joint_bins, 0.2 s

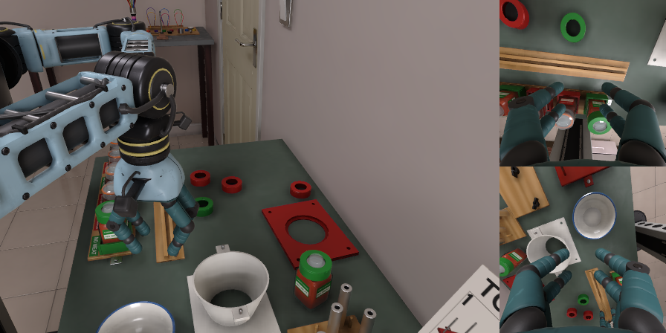R joints 121 74 -108 127 104 -94 -110, 374 -270 189, 0 1 -100, -95 31 0, 35, tips 19 -26 131, 19 25 131, -19 25 131, -19 -25 131. L joints 91 19 -88 110 -88 91 7, 364 -6 130, -1 0 -100, 11 -99 0, 52, tips 19 34 131, 19 -34 131, -19 -34 131, -19 34 131. Torso joints 648. Base. Camera 396 -683 538, 22 83 -51, 97 -25 2

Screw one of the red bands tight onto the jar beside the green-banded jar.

128 128 128 128 128 128 128 81 128 128 128 128 128 128 128 128 128 128 128 128 125 138 126 109 125 125 156 120 128 128 128 128 128 128 128 128 128 128 128 128 128 128 128 128
